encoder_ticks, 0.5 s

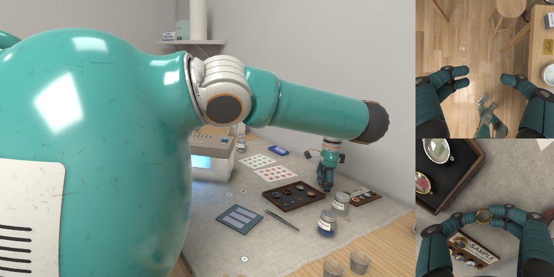R joints 43 76 -38 70 83 -75 3, 457 -556 759, 0 0 -100, 100 -3 0, 18, tips 0 -21 130, 12 14 130, -12 15 131. L joints 58 119 -47 135 -100 66 -2, 378 441 983, 34 25 -91, 64 -77 2, 50, tips 0 34 131, 12 -32 132, -12 -33 132. Torso joints 452. Base. Camera -426 -311 1226, 92 19 -33, 20 -98 1
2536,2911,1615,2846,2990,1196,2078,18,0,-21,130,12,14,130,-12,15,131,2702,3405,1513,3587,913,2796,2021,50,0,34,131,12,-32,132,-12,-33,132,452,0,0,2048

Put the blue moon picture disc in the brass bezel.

2536,2908,1614,2844,2989,1198,2077,20,0,-22,130,12,16,130,-12,17,131,2703,3404,1514,3587,913,2798,2021,50,0,34,131,12,-33,132,-12,-33,132,452,0,0,2048
